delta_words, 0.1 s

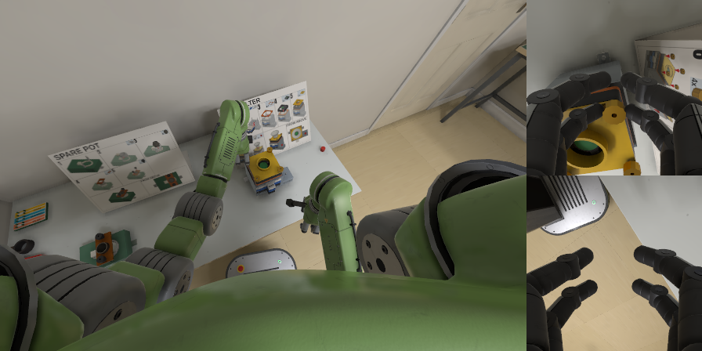R 156 675 171, 0 100 0, 16 0 99, 37, tips 18 -27 146, 18 26 147, -18 26 146, -18 -26 146. L -87 699 430, 0 100 -1, -16 1 99, 8, tips 18 13 145, 18 -11 145, -18 -18 147, -18 18 147. Base. Camera 859, 0 89 45, 100 0 0

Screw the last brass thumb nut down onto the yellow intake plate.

R right 0 open 1t500499501i500500500m500499500r500501500 L right 1 away 8 cw 28 close 8t500491496i500512494m500520491r500478491 B500500500
